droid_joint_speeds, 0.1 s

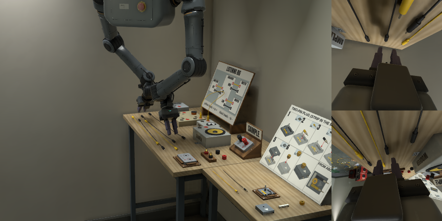R joints -14 13 -67 79 64 -93 -44, 44 -151 876, -35 -40 -85, 75 -66 0, 26. L joints 35 17 -106 67 -37 -80 0, 352 206 877, 46 54 -70, -76 65 0, 26. Torso joints 727. Base. Camera -1812 -1038 1580, 86 43 -27, 45 -89 0

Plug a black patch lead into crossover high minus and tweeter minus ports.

[0.17, -0.17, -0.04, -0.37, -0.10, -0.21, 0.07, 0.78, -0.01, -0.20, -0.15, -0.38, 0.16, 0.21, -0.05, 0.79, 0.000, 0.000, 0.000, 0.00]
